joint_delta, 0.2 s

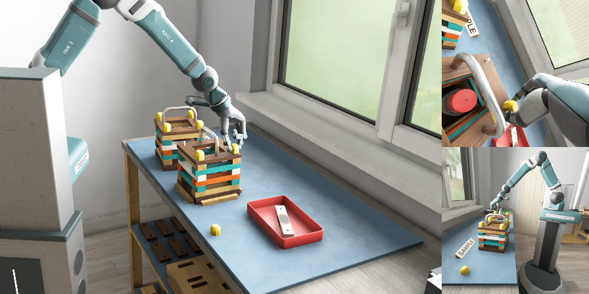R joints 67 27 112 8 -28, 271 -506 177, -26 -11 -96, 70 -70 -11, 12, tips 16 28 124, 16 65 125, 7 43 72. Torso joints 663. Base. Camera -1035 -507 714, 92 3 -38, 4 -100 3

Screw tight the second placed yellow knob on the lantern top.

R511508477542654488t502528489i504475490m500500498 B500500500
